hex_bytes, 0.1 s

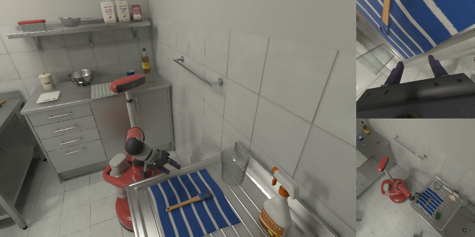R -62 680 667, 66 74 12, -74 63 23, 65. Camera 1641, -3 52 85, 100 5 0

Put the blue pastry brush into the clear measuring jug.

8A77CB7E288680C94C6FA
